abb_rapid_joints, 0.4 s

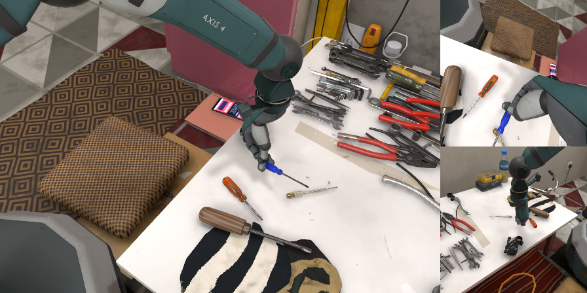R joints 33 61 71 50 -99, 531 -353 457, -27 -53 -80, 31 74 -60, 0, tips 29 47 121, 18 60 107, 4 49 122. Torso joints 286. Camera 80 -556 1086, 53 37 -76, 58 -82 0
MoveAbsJ [33.4,61.2,70.8,49.8,-98.9], vmax, fine, tool0;
g_MoveTo 0.0;
Set_thumb [29.2,47.4,121.3];
Set_index [18.3,59.7,107.4];
Set_middle [4.2,48.7,122.1];
Set_torso [286.4];

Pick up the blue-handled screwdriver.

MoveAbsJ [31.2,66.4,60.8,60.8,-131.0], vmax, fine, tool0;
g_MoveTo 0.1;
Set_thumb [24.8,47.7,121.0];
Set_index [18.0,59.3,108.3];
Set_middle [4.5,47.4,121.4];
